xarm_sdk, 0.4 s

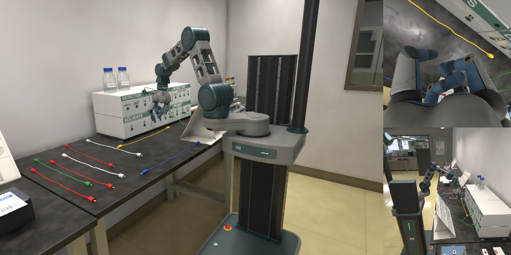R 62 -531 924, 2 -15 -99, -97 25 -5, 10, tips 0 -42 157, 7 0 149, 0 -12 139, 23 0 98. Base. Camera 1044 338 1250, -80 -53 -29, -55 83 -2
arm.set_servo_cartesian([61.6, -530.7, 924.3, -176.9, -7.9, -104.7])
arm.set_gripper_position(55)
arm.move_thumb(0.0, -41.5, 157.0)
arm.move_index(6.8, 0.0, 149.4)
arm.move_middle(0.0, -12.1, 138.9)
arm.move_ring(23.2, 0.0, 98.0)
base.move(0.0, 0.0, 0.0)

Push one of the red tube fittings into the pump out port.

arm.set_servo_cartesian([61.1, -530.7, 924.3, -176.9, -7.8, -104.7])
arm.set_gripper_position(90)
arm.move_thumb(0.0, -41.8, 157.0)
arm.move_index(-6.7, 0.0, 139.3)
arm.move_middle(0.0, -5.4, 144.9)
arm.move_ring(23.3, 0.0, 97.8)
base.move(115.6, -0.2, -0.2)
